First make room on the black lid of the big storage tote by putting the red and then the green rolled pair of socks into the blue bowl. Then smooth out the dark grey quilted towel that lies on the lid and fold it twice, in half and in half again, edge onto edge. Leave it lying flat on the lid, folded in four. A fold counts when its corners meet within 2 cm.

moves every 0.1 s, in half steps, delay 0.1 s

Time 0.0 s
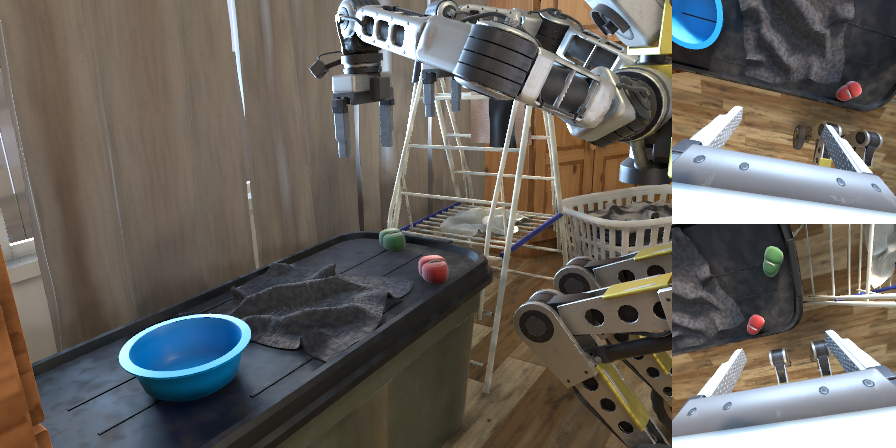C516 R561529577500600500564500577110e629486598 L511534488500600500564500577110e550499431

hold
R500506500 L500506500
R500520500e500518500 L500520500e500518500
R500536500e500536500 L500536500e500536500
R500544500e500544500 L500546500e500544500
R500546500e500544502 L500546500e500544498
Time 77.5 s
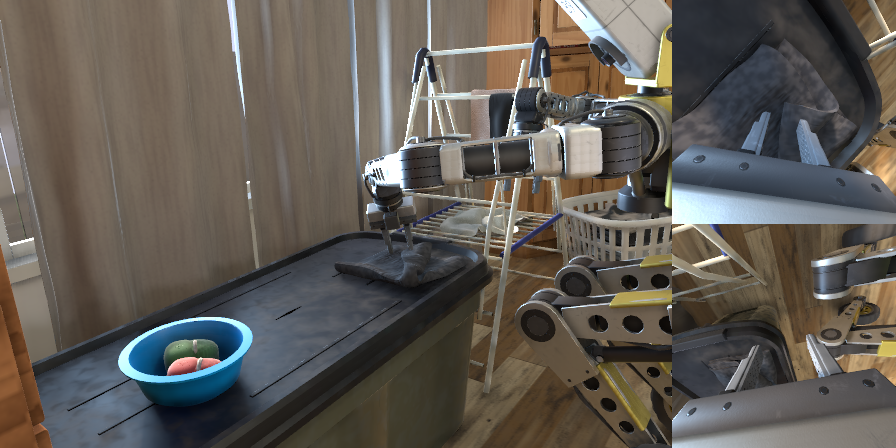C516 R607579576487598484576500435061e668539631 L532609567519595524598484485038e535542484

L500522500
L500520500
L500514500
hold
L500504500500500500497
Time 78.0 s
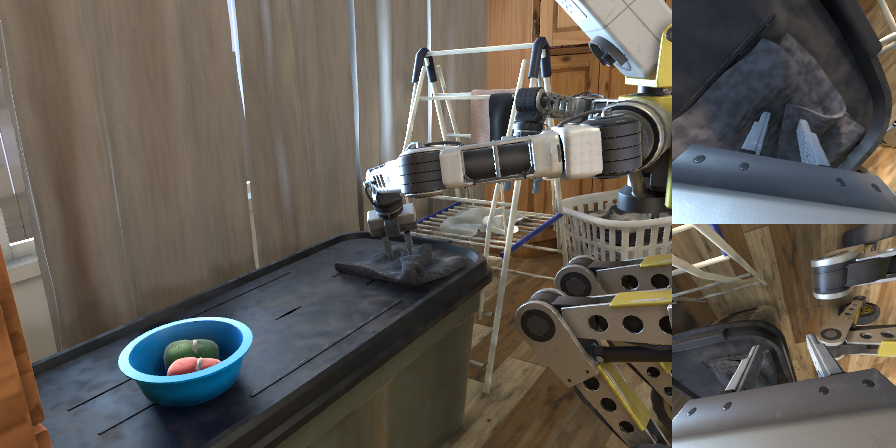C516 R607579576487598484576500435061e668539631 L532613567519595524598484485038e535545485

L500504500500500500490
L500504500500500500490
L500504500500500500490
L500504500498500500490
L500504500498500500490
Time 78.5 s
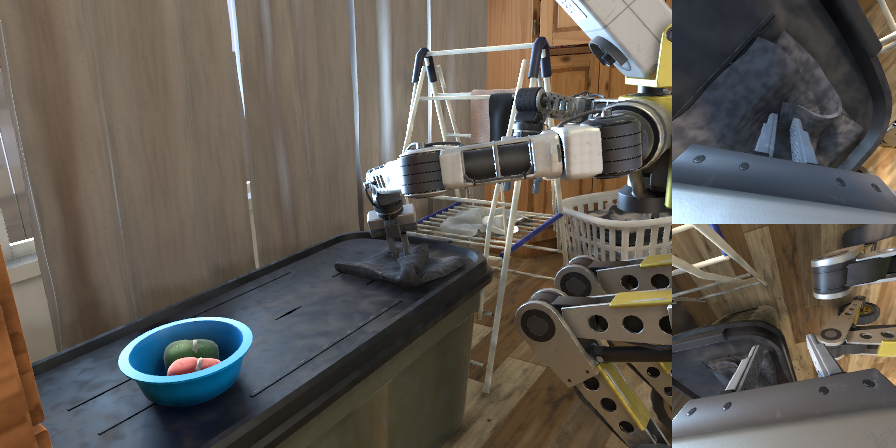C516 R607579576487598484576500435061e668539631 L532613567520595524597484484019e535545485

L498504500500500500491
L500504498500500500495
hold
hold
hold
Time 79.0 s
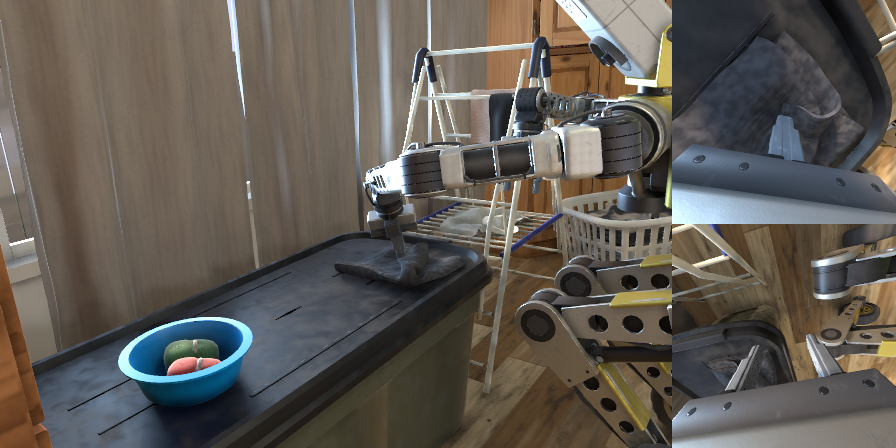C516 R607579576487598484576500435061e668539631 L532613567520595523597484484000e535545485

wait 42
L496494499
L494482499500498500512
L492470497499498494500
L492466497500500486514
L489474493501498472500
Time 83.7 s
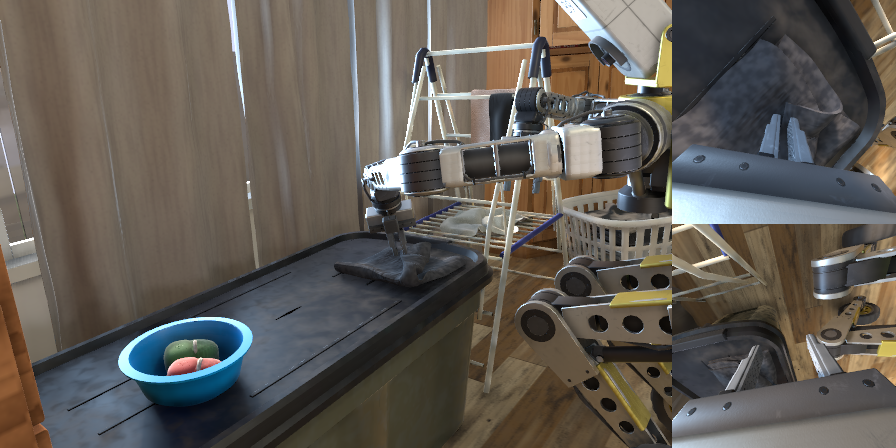C516 R607579576487598484576500435061e668539631 L531610567521595523597482485012e535544485

L488486487499498460510
L490496485500498454500
L490500485500496454500
L490506487499498460500
L493510491500498470500
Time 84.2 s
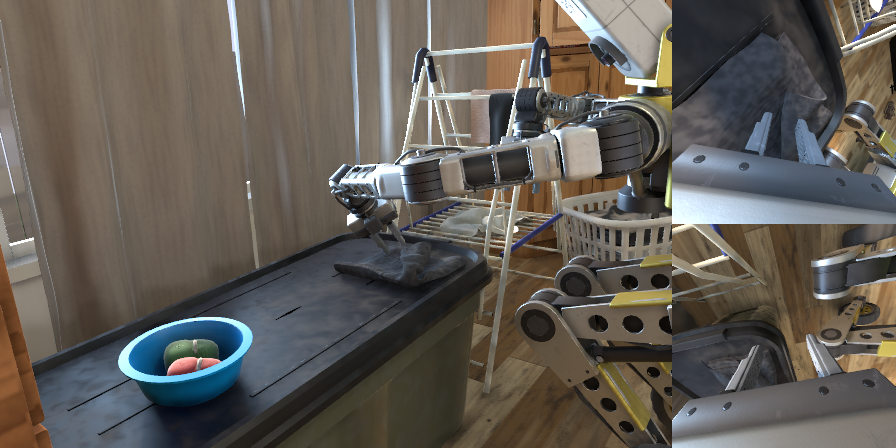C516 R607579576487598484576500435061e668539631 L528606564553581524585448487033e537549490

L495512495500498482500
L498512496
L500508500500500498500
hold
hold
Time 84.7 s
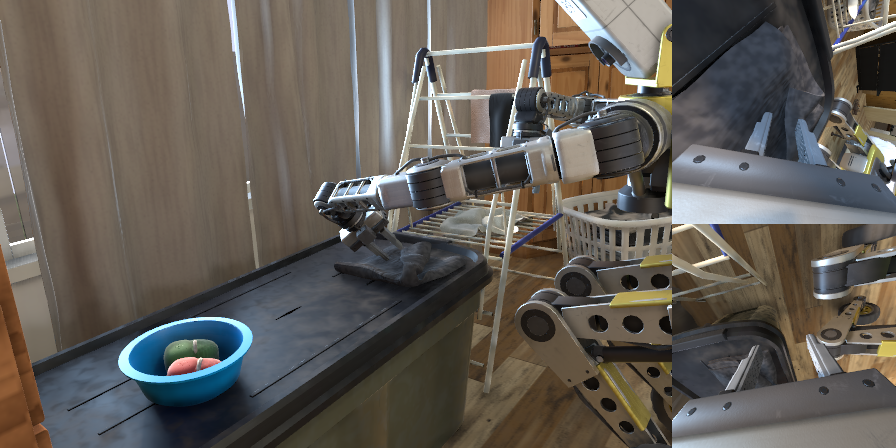C516 R607579576487598484576500435061e668539631 L527608562566571525575435488033e541553499

hold
L501500490500498502507
L504502479500498502513
L504502469500498500500e482494450
L510502465
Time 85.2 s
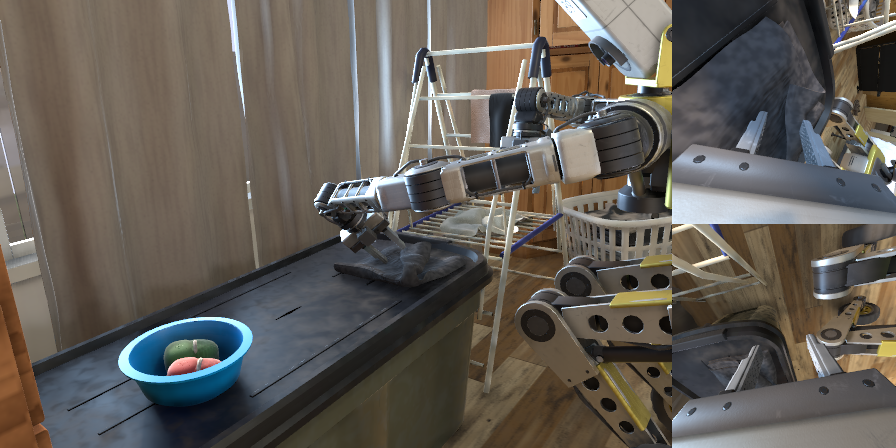C516 R607579576487598484576500435061e668539631 L528609560565572525576436488046e539554494

L516502470
L522502479
L527502487
L530502494500498500494
L526500501
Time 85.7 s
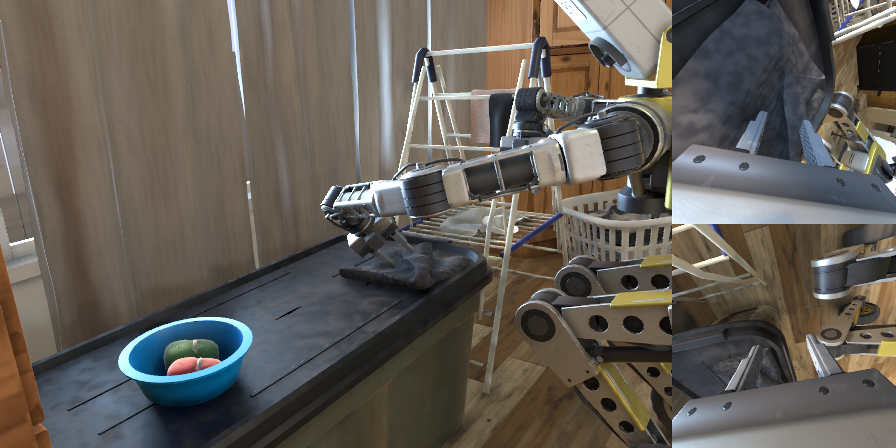C516 R607579576487598484576500435061e668540631 L532609553565572525576436489046e536553481

L523500505500500498485
L512504517
L503506526500500500478
L500504530500500500500
L498504531
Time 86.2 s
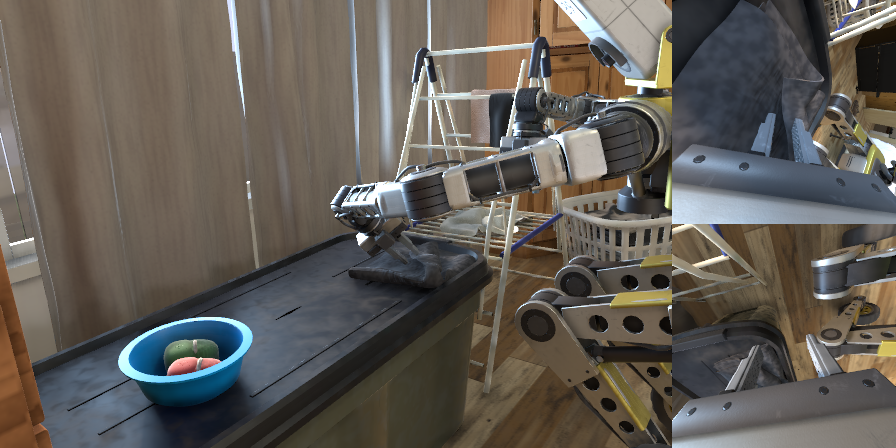C516 R607579576487598484576500435061e668540631 L537610556565572526576436490024e536554481

L497504525
L498502516
L499502510
hold
hold
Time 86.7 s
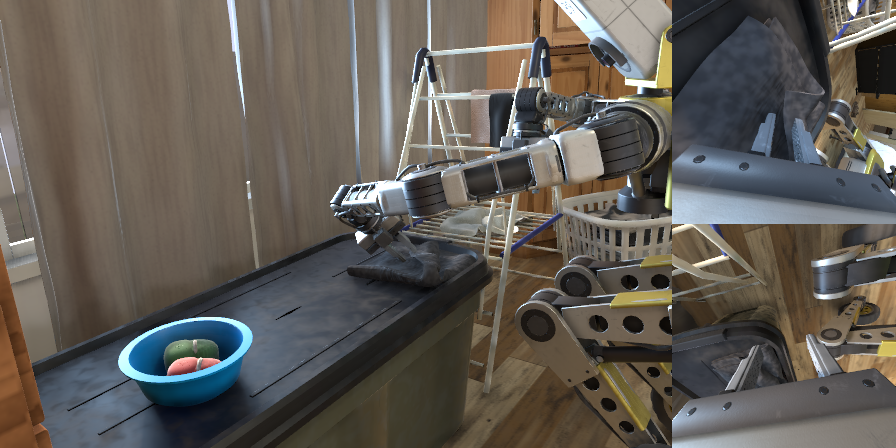C516 R607579576487598484576500435061e668540631 L537610562565572526576435490024e538554488

L500500500500500500475
hold
hold
hold
hold
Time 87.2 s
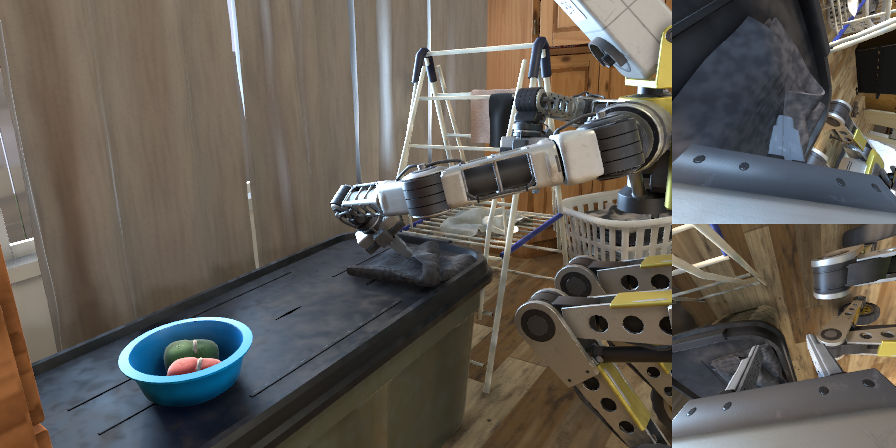C516 R607579576487598484576500435061e668540631 L537610562565572526576435489000e538554488

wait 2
L490496499496500499527
L482490498492502497535
L479484496490502497500
L483484490487502496500
L495492474485500494500
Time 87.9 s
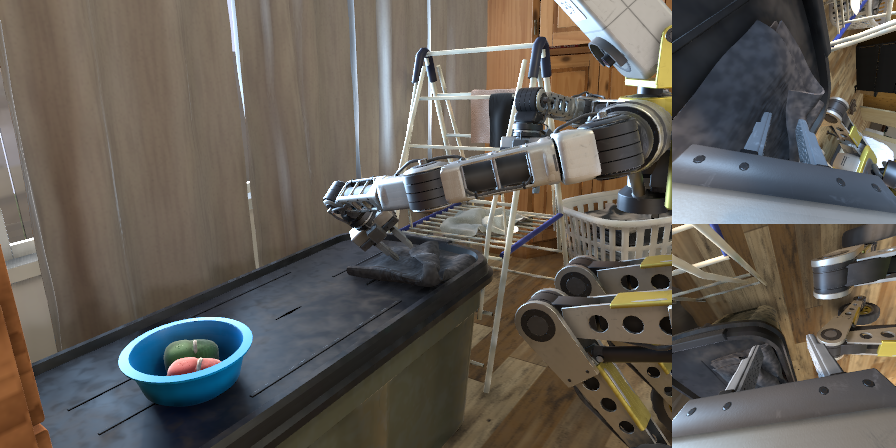C516 R607579576487598484576500435061e668540631 L533608561567572521574433493035e539553493

L510500465487498494500
L519502459489498495500
L522502463489498495500e489492457
L523502475
L525500491498500498500
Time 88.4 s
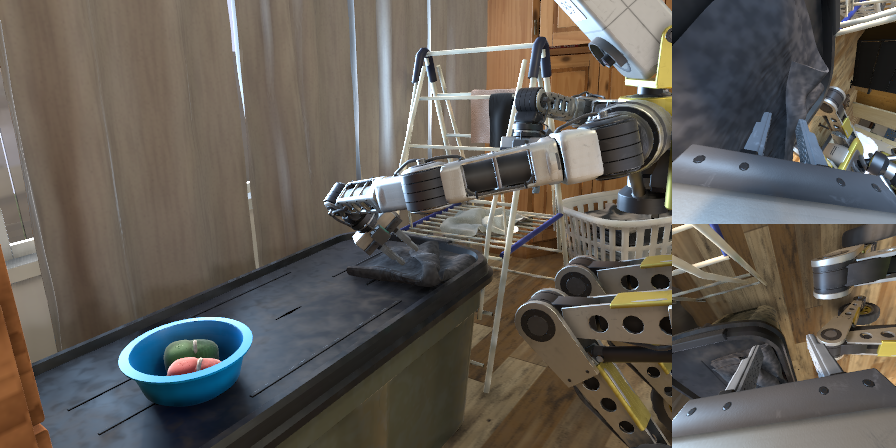C516 R607579576487598484576500435061e668540631 L536608552570570514571429502035e537552487

L526500497
L526500501
L522500501
L516500500
L508500499
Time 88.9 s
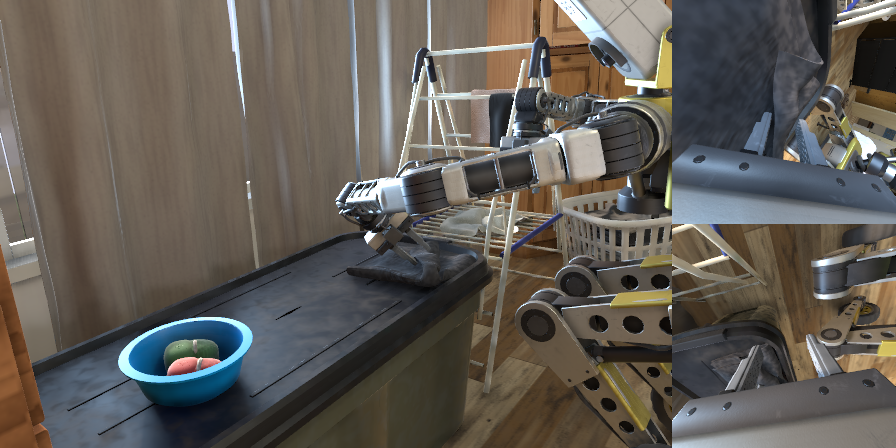C516 R607579576487598484576500435061e668540631 L543608551570570513571429502035e536552482

hold
hold
L502500504
L507500505
L513500508
L515500510
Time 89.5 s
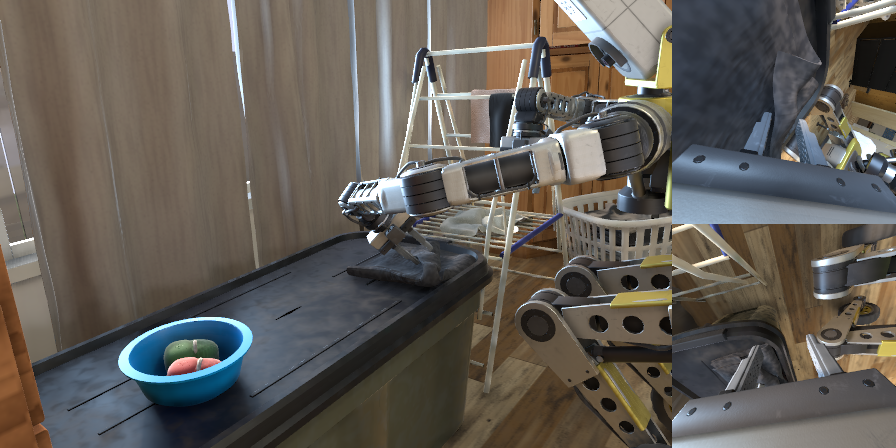C516 R607579576487598484576500435061e668540631 L544608552570570513570429502035e536552481

L513500508
L509500505
L504500503
hold
L500500500500500500465
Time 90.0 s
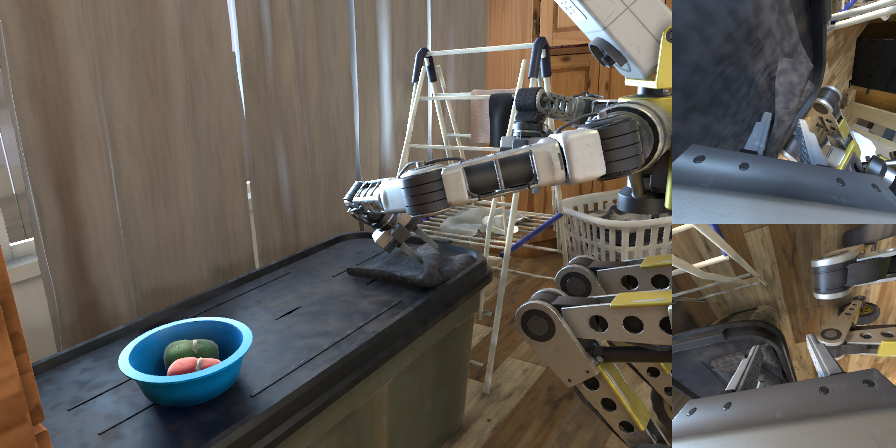C516 R607579576487598484576500435061e668540631 L547608554570570513570429502035e536552482

hold
hold
hold
hold
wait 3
L502496500501504506500
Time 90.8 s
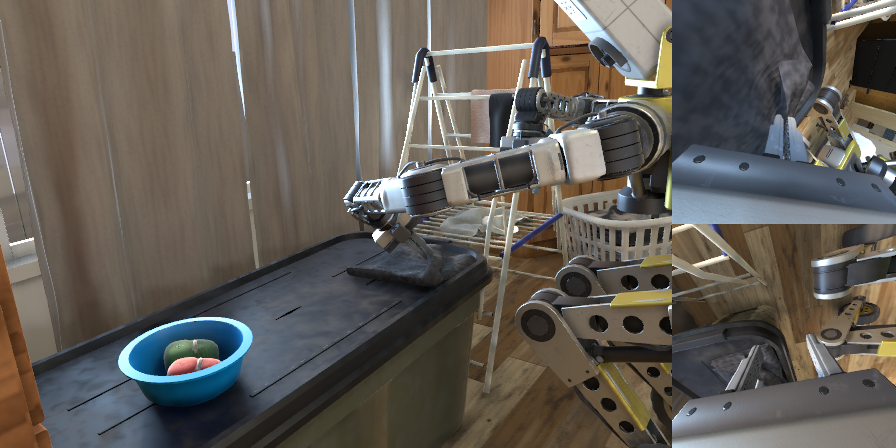C516 R607579576487598484576500435061e668540631 L547608554570570513571429502004e536552482

L506492499503510512500
L512486497507518521500
L516482496510524531500
L516480496510526535500e494464485
L515482494513528537500e494464487
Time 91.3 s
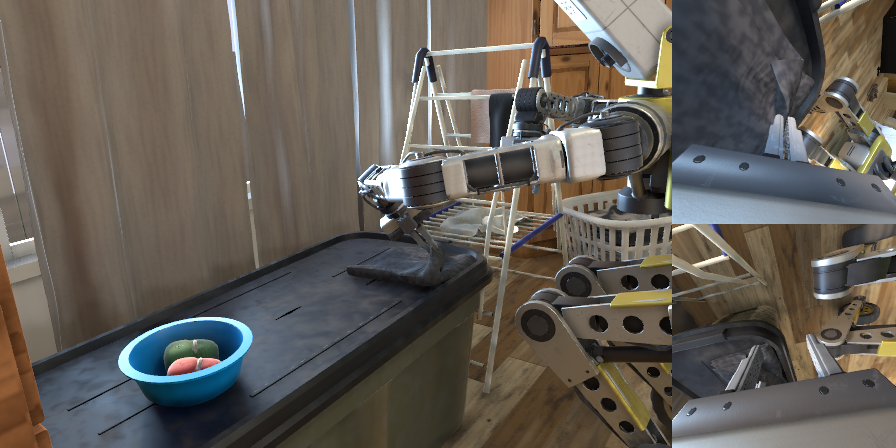C516 R607579576487598484576500435061e668540631 L550604553557582508582444487004e535548480

L518486496517530536500e496470482
L520490496518530534500e497478478
L520492496520530532500e498480482
L520496498522530532500
L520500498524528531500
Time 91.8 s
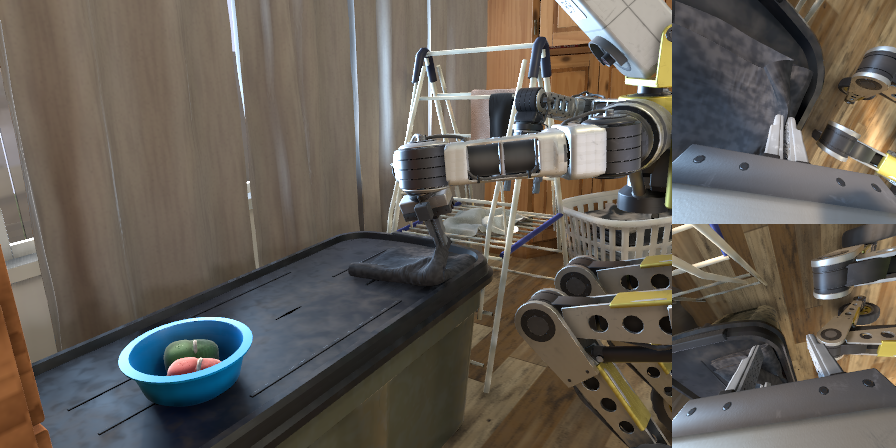C516 R607579576487598484576500435061e668540631 L555601552530595511587478456004e534540475

L518500498526526533500
L516506496528524533500
L514512496530522531500
L512514499532520528500
L512512501529516525500
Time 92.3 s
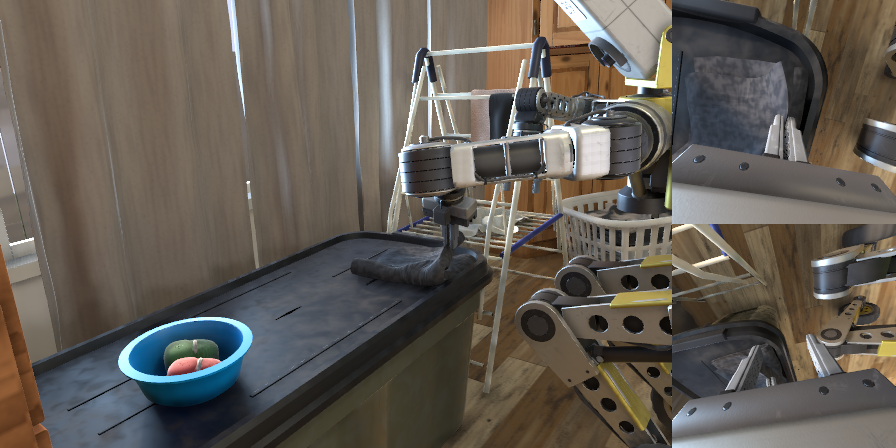C516 R607579576487598484576500435061e668540631 L560603551505594533575518436004e534540466

L510510499523512519500
L506506499516508514500
hold
L500500500502502502500
hold
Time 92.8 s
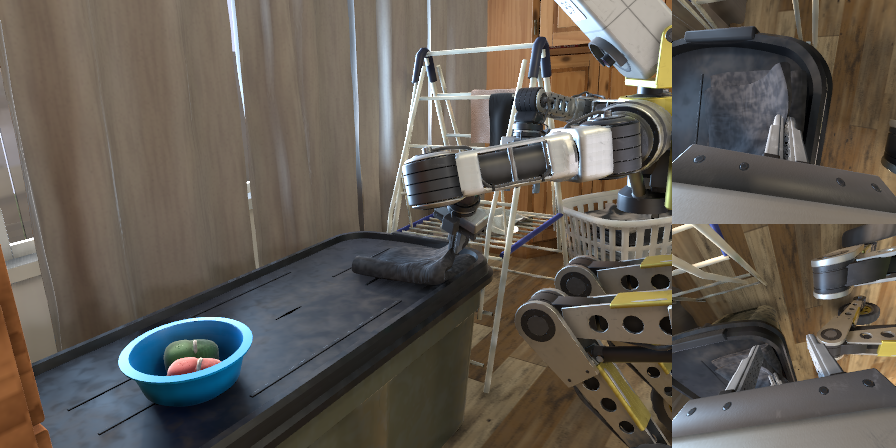C516 R607579576487598484576500435061e668540631 L562605551497588547566537435004e535543460

L500500500
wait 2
L500502500502498504500
L502506502505498509500
L504510501508496515500
L506512501510492519500
